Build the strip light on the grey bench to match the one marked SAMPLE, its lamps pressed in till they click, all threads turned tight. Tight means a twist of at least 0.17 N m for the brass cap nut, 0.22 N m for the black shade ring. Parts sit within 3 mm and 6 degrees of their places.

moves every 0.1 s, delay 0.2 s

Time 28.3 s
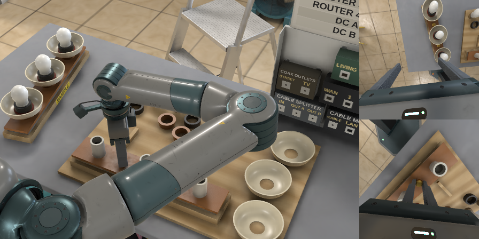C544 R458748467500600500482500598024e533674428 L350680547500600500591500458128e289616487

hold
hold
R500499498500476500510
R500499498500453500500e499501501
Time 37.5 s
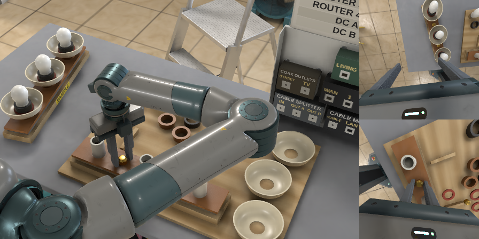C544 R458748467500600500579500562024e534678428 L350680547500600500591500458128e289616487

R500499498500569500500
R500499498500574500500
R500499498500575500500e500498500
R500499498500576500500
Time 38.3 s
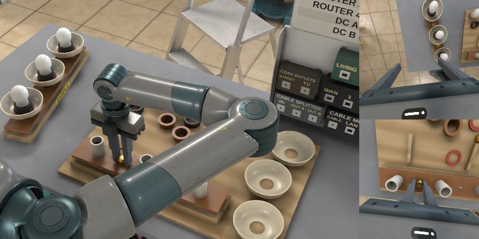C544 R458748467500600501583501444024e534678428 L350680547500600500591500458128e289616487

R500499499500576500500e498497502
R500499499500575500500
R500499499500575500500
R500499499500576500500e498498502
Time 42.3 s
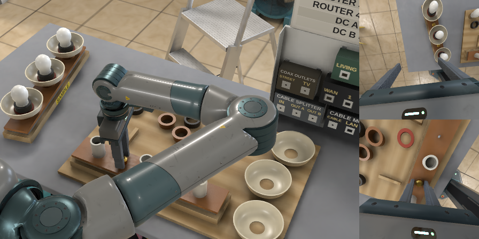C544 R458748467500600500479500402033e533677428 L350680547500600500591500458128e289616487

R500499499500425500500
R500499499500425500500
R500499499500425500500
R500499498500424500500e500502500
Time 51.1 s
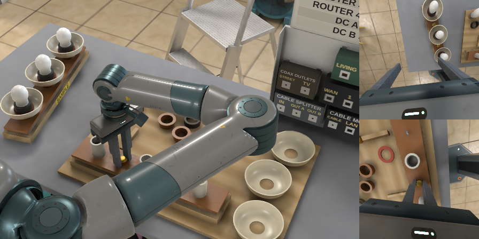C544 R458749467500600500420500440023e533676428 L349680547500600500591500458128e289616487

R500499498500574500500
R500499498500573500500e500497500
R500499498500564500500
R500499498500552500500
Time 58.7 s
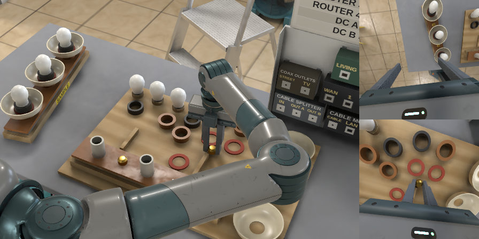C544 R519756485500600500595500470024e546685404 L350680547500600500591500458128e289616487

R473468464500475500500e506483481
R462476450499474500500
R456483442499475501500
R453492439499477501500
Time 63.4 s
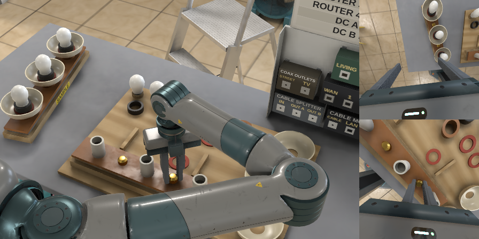C544 R492747451500600500596500527024e550680389 L350680547500600500591500458128e289616487

R500499499
hold
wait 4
R499499499500523500500
R499499499500547500500
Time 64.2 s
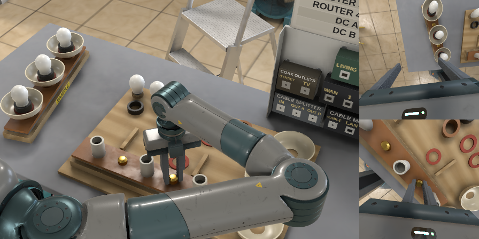C544 R492748451500600500596500527024e550681389 L350680547500600500591500458128e289616487

R499499499500565500500e498499504
R499499499500572500500
R499499499500574500500
R499499499500575500500
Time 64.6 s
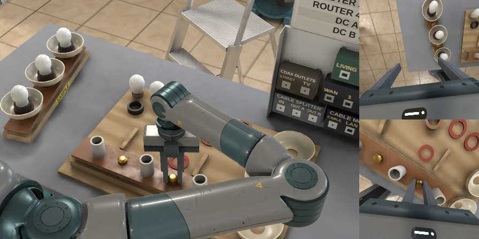C544 R492748451500600500600500497024e550681389 L350680547500600500591500458128e289616487

R499499499500575500500e500497501
R499499499500575500500
R499499499500575500500
R499499499500575500500
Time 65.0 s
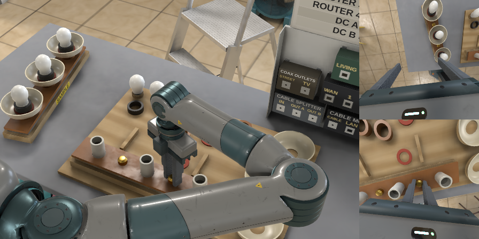C544 R492748451500600500557500418024e550681389 L350680547500600500591500458128e289616487

R499499499500575500500e500498501
R499499499500575500500
R499499499500575500500
R499499499500575500500
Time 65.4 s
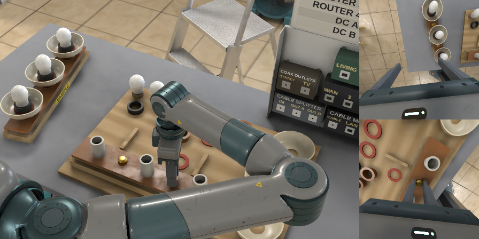C544 R492748451500600500477500403024e550680389 L350680547500600500591500458128e289616487

R499499499500575500500e500498501
R500499499500575500500
R500499499500575500500
R500499499500575500500
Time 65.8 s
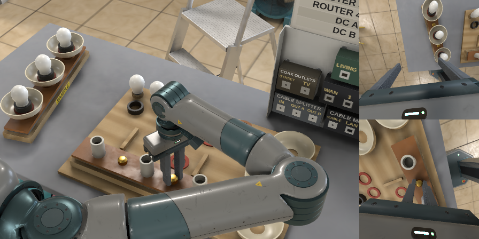C544 R492748451500600500412500453024e550680389 L350680547500600500591500458128e289616487

R499499499500575500500e500499501
R499499499500575500500
R499499499500575500500
R499499499500575500500e500499501
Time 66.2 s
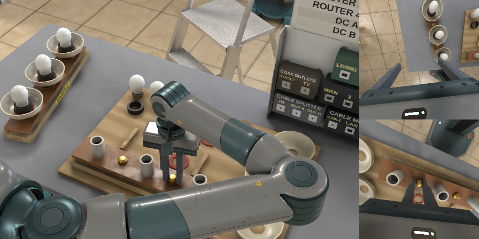C544 R492748451500600500406500535024e550680389 L350680547500600500591500458128e289616487

R499499499500575500500
R499499499500575500500
R499499499500574500500e500499501
R499499499500556500500
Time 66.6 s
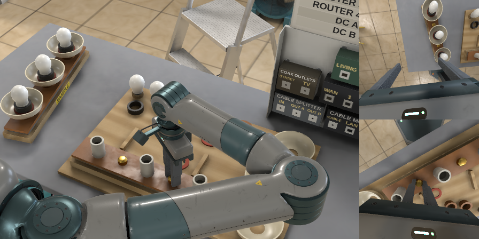C544 R492748451500600500463500593024e550679389 L350680547500600500591500458128e289616487

R499499499500533500500
hold
R499499499500505500500
hold
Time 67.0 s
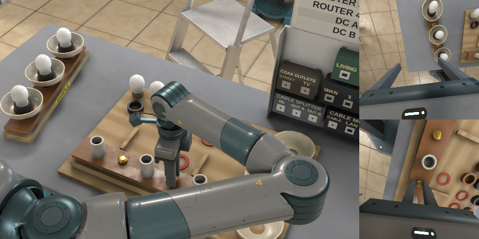C544 R492748451500600500526500597024e550679389 L350680547500600500591500458128e289616487

hold
hold
R499499499500477500510
R499499499500453500509
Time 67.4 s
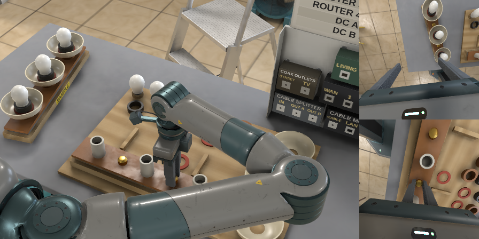C544 R492748451500600500533500594024e550679389 L350680547500600500591500458128e289616487

R500499499500435500500e499500502
R500500499500428500500
R500499499500426500500
R500499499500425500500e500501501
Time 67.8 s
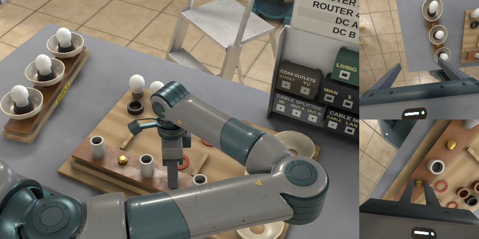C544 R492748451500600500484500599033e550680389 L350680547500600500591500458128e289616487

R500499499500425500500
R500499499501425500500
R499500499500425501500e501500499
R500499499500424501500
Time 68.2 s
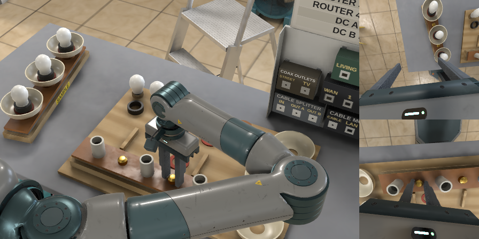C544 R492748451500600500422500563033e550680389 L350680547500600500591500458128e289616487

R500499499500424500500
R500499500500424500500
R499499499500425500500e499501503
R499500499500425500500
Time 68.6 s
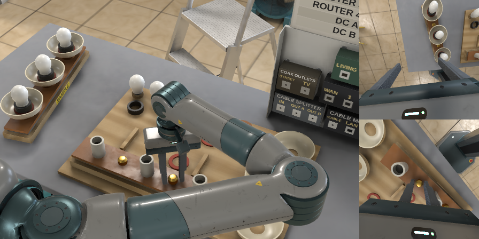C544 R492748451500600500404500472033e550680389 L350680547500600500591500458128e289616487

R499500499500425500500
R500499499500425501500e500499500
R500499499500425501500
R500499499500425500500
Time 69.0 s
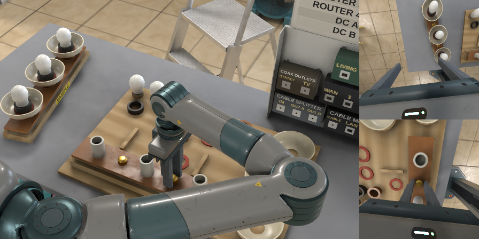C544 R492748451500600500457500410033e550681389 L350680547500600500591500458128e289616487

R500499499500425500500
R500499499500424500500e500500501
R499500499500424500500
R499500499500425500500
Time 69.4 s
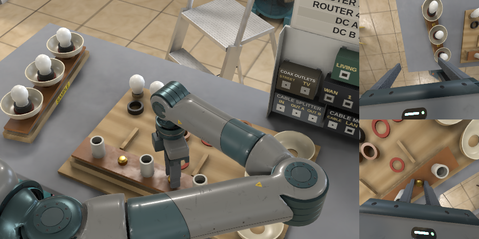C544 R492748451500600500539500408033e550681389 L350680547500600500591500458128e289616487

R499499499500425500500
R500499499500425500500e500501501
R500499499500425500500
R500499499500435500500
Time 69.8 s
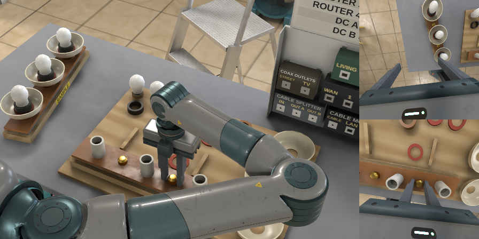C544 R492748451500600500595500469033e550681389 L350680547500600500591500458128e289616487

R500499499500449500479
R500499500500485500500e499498502
R499499500500524500500
R499499499500554500500
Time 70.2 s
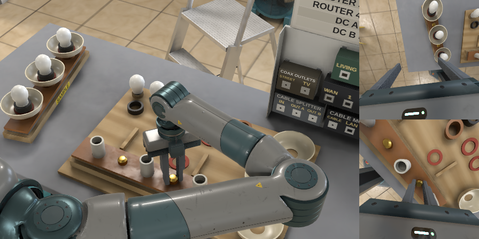C544 R492748451500600500593500536024e550682389 L350680547500600500591500458128e289616487

R499499499500569500500
R500499499500574500500e500499500
R500499499500575500500
R500499499500576499500
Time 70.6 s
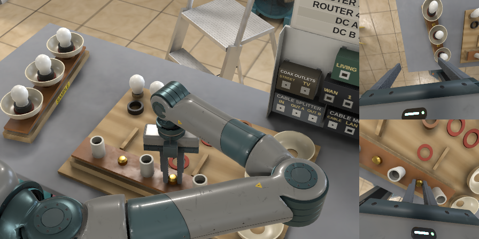C544 R492748451500600500600500492024e550681389 L350680547500600500591500458128e289616487

R500499499500576499500e499498503
R500499499500576500500
R500499499500576500500
R500499499500576500500e499498501
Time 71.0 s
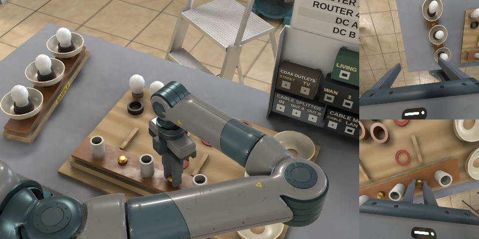C544 R492748451500600500551500414024e550681389 L350680547500600500591500458128e289616487

R500499499500576499500 Le503501502
R500499499500576500500
R500499499500576500500
R500499499500576500500
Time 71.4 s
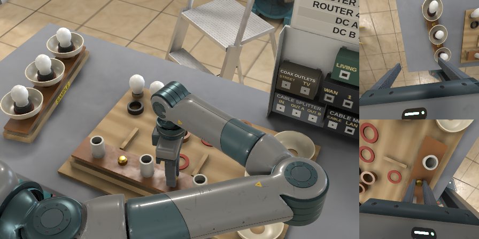C544 R492748451500600500469500405024e550680389 L350680547500600500591500458128e289617487

R500499499500576500500
R500499499500576500500e499499502
R500499499500575500500
R500499499500575500500
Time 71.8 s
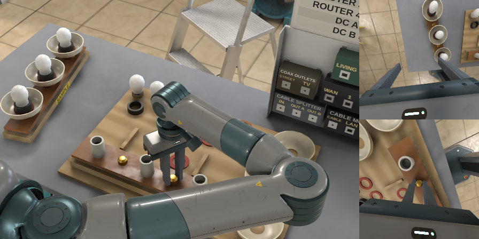C544 R492748451500600500408500461024e550680389 L350680547500600500591500458128e289616487

R499499499500576500500
R499499499500576500500e499499503
R499499499500576500500
R499499499500576500500
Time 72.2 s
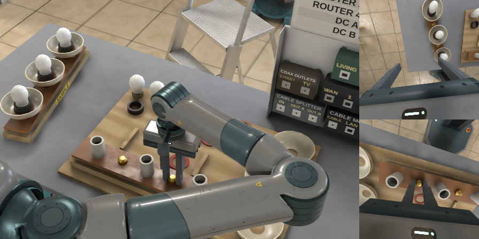C544 R492748451500600500410500544024e550680389 L350680547500600500591500458128e289616487

R499499499500576500500e499498503
R499499499500576500500
R499499499500574500500
R499499499500557500500
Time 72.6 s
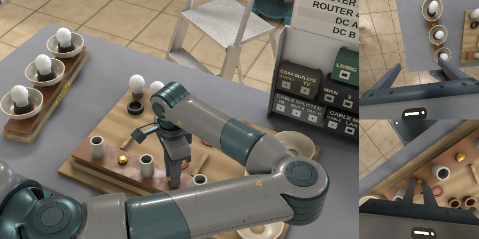C544 R492748451500600500474500597024e550680389 L350680547500600500591500458128e289616487

hold
R499499499500514500500
hold
hold
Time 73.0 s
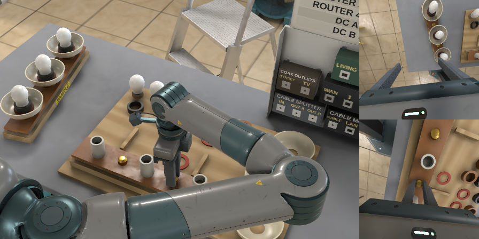C544 R492748451500600500532500595024e550680389 L350680547500600500591500458128e289616487

hold
R499499499500477500510e499498502
R499499499500453500509
R500499499500435500500
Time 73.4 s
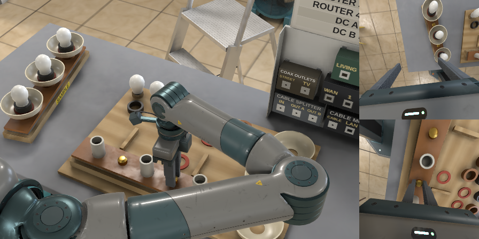C544 R492748451500600500533500594025e550680389 L350680547500600500591500458128e289616487

R500499499500428500500e500499500
R500500499500426500500
R500500499500425500500
R499500499500424500500
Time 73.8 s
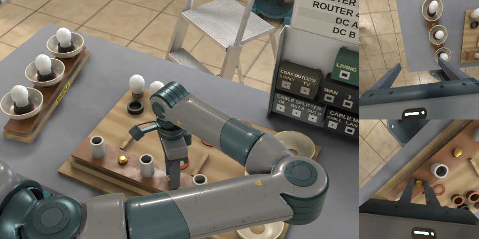C544 R492748451500600500465500594033e550680389 L350680547500600500591500458128e289616487

R500499499500424500500e499501502
R500499499500425500500
R500499499500425500500
R499499499500425501500e500500500
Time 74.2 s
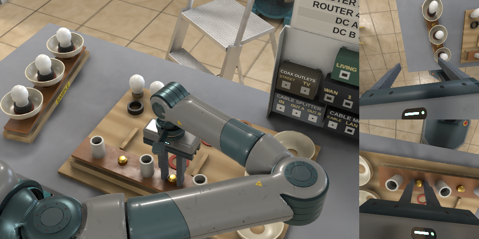C544 R492748451500600500406500535033e550680389 L350680547500600500591500458128e289616487

R499499499500424501500
R500499499500424500500
R500499499500425500500
R500499499500425500500e500499501
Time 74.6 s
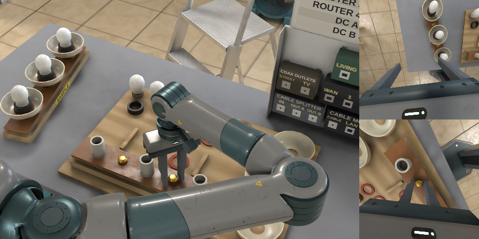C544 R492748451500600500412500453033e550680389 L350680547500600500591500458128e289616487

R499500499500425500500
R499499499500424500500
R499499499500424500500
R500499499500424500500e500501501
